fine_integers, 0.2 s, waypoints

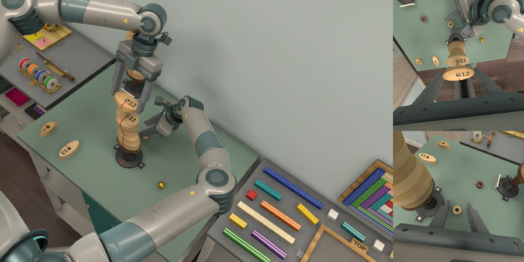R 658 24 58, -18 58 -80, 95 30 0, 48. L 560 8 324, -37 0 -93, 0 -100 -1, 91. Base. Camera 51 -503 1199, 52 27 -81, 60 -79 13
65847,2409,5754,-15228,-20721,-5133,4837,55968,816,32437,-30797,-37,5966,9054,0,0,0

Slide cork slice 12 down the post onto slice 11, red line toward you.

65852,2422,5746,-15228,-20721,-5130,4837,56013,874,28672,-30809,-43,5956,7957,-6,-8,-1
